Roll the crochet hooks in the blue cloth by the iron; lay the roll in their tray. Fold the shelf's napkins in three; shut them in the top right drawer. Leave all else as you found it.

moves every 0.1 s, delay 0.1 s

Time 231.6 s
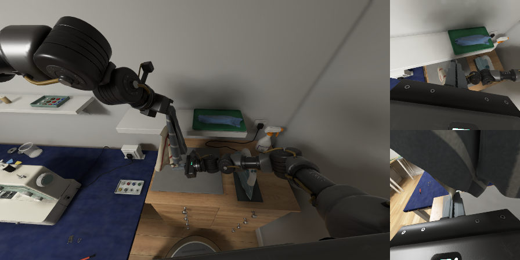C545 R469662339406534506507500600002e587606315 L478571350534571562588500452002e394514307 E495545

R510506494500500493500 L507499499
R509505494499500494500e505490506 L507499499
R509505494499500494500e504491505 L507499499
R507505496500500495500 L505499500
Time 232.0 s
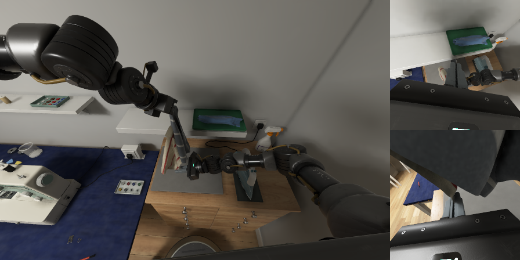C545 R474665336410542506507500600002e589602317 L481571350534570562588500452002e398513308 E495545

R505503497500500496500 L504499500
R503502498
hold
hold
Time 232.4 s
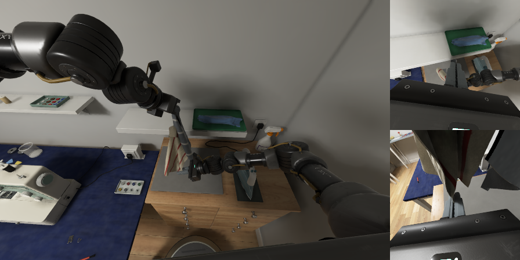C545 R476666335412547506507500600002e590602317 L482571350534571562588500452002e399513309 E495545

hold
hold
hold
hold
